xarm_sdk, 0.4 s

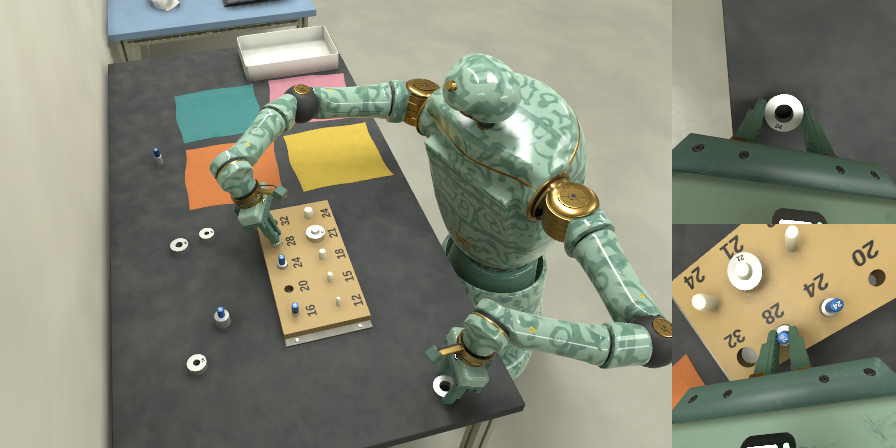R 632 -173 55, -29 24 -93, 63 77 1, 14. L 545 335 19, 21 -12 -97, -49 -87 0, 47. Base. Camera 1055 689 1078, -40 -57 -72, -82 57 0
right.set_servo_cartesian([632.1, -173.2, 54.8, 179.6, -22.0, 140.9])
right.set_gripper_position(107)
left.set_servo_cartesian([545.1, 335.0, 18.8, 179.9, -14.2, -29.5])
left.set_gripper_position(360)
base.move(0.0, 0.0, 0.0)

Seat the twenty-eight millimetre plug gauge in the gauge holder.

right.set_servo_cartesian([632.3, -172.7, 51.1, 179.6, -22.0, 140.9])
right.set_gripper_position(0)
left.set_servo_cartesian([545.1, 335.2, 18.2, 179.9, -14.2, -29.5])
left.set_gripper_position(282)
